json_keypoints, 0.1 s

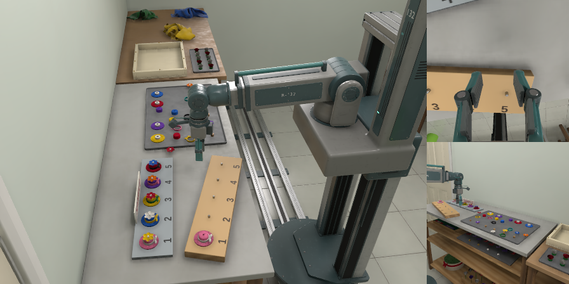R 517 -26 95, 0 1 -100, -21 -98 -1, 45. Base. Camera 602 1054 944, -10 -80 -59, -99 13 0
{"arm": {"points": [516.9, -27.1, 215.1, 523.4, 5.6, 95.4, 509.7, -57.6, 94.9]}, "base": [0.0, 0.0, 0.000]}

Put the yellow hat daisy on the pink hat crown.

{"arm": {"points": [510.6, -95.8, 214.7, 517.4, -64.2, 94.7, 502.8, -127.3, 94.7]}}
